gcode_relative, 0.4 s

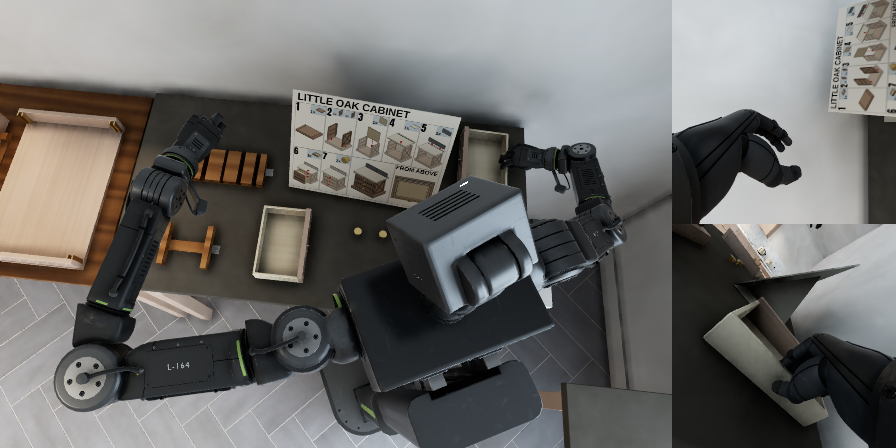R 395 -485 911, 33 23 -91, 46 80 37, 2, tips 12 31 104, 20 45 105, 5 47 105, -8 33 53, -17 33 48. L 523 267 1308, 70 0 -71, -35 87 -35, 28, tips 13 -19 105, 20 -60 106, 5 -59 105, -8 -34 55, -18 -33 50. Base. Camera 0 189 2087, 31 -12 -94, -33 -94 1

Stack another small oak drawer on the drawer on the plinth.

T1 G91 G1 X0.2 Y-0.4 Z38.1 A0.0 B0.0 C0.0 S0.0
T1 M100 (thumb) -0.7 -1.3 1.3
T1 M100 (index) -0.4 -1.4 0.0
T1 M100 (middle) -0.2 -2.2 -1.6
T1 M100 (ring) 0.1 0.0 -2.4
T1 M100 (little) -0.4 -0.2 -2.1
T2 G91 G1 X0.0 Y-0.3 Z0.1 A0.0 B0.0 C0.0 S27.0
